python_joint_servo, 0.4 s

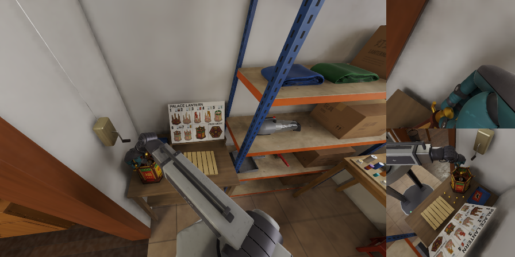R joints -41 92 54 30 -68 -55, 438 462 214, 0 1 -100, -1 100 1, 5, tips 14 38 121, 23 60 122, 5 55 122, -8 29 64, -17 31 56. Torso joints 697. Base. Camera 35 166 880, 71 -5 -70, -7 -100 0
arm.servo_j([-0.710, 1.604, 0.054, 0.521, -1.193, -0.961])
arm.gripper.move(0.005)
arm.move_thumb(0.014, 0.038, 0.121)
arm.move_index(0.023, 0.060, 0.122)
arm.move_middle(0.005, 0.055, 0.122)
arm.move_ring(-0.008, 0.029, 0.064)
arm.move_little(-0.017, 0.031, 0.056)
torso.move(0.697)
base.move(0.000, 0.000, 0.000)

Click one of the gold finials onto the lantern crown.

arm.servo_j([-0.710, 1.587, 0.054, 0.524, -1.180, -0.968])
arm.gripper.move(0.000)
arm.move_thumb(0.018, 0.057, 0.113)
arm.move_index(0.021, 0.046, 0.118)
arm.move_middle(0.005, 0.050, 0.120)
arm.move_ring(-0.008, 0.029, 0.063)
arm.move_little(-0.016, 0.031, 0.057)
